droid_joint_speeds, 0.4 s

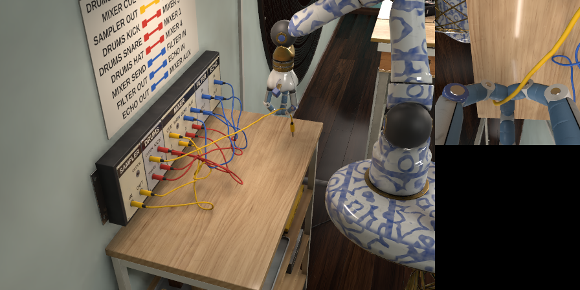R joints -101 -27 -112 117 -30 57 30, 412 -152 153, 0 1 -100, 90 -44 0, 0, tips 0 -6 134, 5 3 136, -6 3 135. Torso joints 582. Base. Camera 90 1079 896, 33 -76 -56, -93 -37 -5

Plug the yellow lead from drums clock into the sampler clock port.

[-0.12, -0.15, -0.10, -0.12, -0.13, 0.05, -0.05, 1.00, 0.000, 0.000, 0.000, 0.000, 0.000, 0.000, 0.000, 0.000, 0.000, 0.000, 0.000, 0.000, 0.000]
